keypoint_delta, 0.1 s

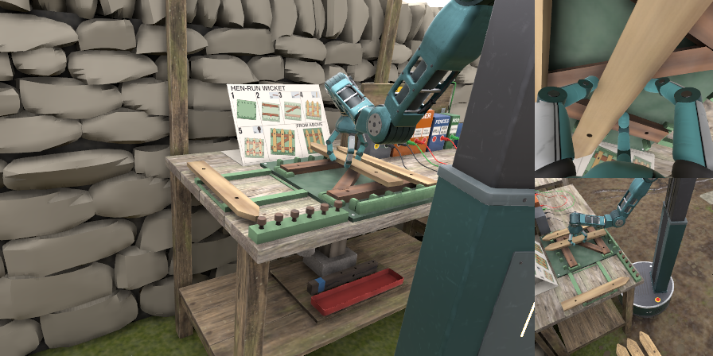R 275 329 1100, -1 100 0, -90 -1 -44, 71, tips 0 -49 153, 36 21 152, -36 21 152. Base. Camera 388, 2 35 94, 100 -6 0

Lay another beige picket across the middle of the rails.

R512506494486499499518501502t500513499i497492499m502492499 B500500500
